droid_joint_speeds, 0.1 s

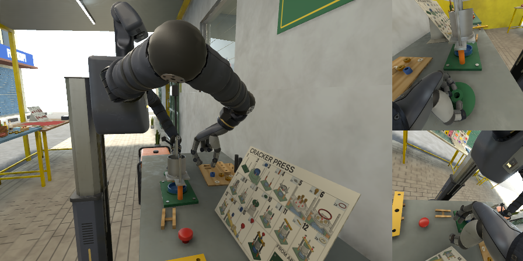R joints 109 69 -123 120 -54 79 77, 318 -265 251, 0 0 -100, -80 61 0, 32, tips 15 23 125, 24 70 125, 7 70 126, -10 40 66, -21 39 59. L joints 49 73 -108 104 135 -30 -73, 243 255 13, -41 -22 -88, -46 89 0, 15, tips 17 -25 106, 17 -67 107, 6 -44 72, -9 -40 64, -21 -39 58. Torso joints 850. Base. Camera 162 -871 466, 20 97 -17, 98 -20 1

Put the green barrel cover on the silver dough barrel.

[0.00, 0.00, 0.00, 0.00, 0.00, 0.00, 0.00, 0.67, 0.000, 0.000, 0.000, 0.000, 0.000, 0.000, 0.000, 0.000, 0.000, 0.000, 0.000, 0.000, 0.000, 0.000, 0.000, 0.10, 0.10, -0.02, 0.16, -0.15, -0.02, 0.19, 0.99, 0.000, 0.000, 0.000, 0.000, 0.000, 0.000, 0.000, 0.000, -0.012, -0.005, 0.000, -0.013, 0.000, 0.000, 0.000, 0.000, 0.000, 0.000, 0.00]
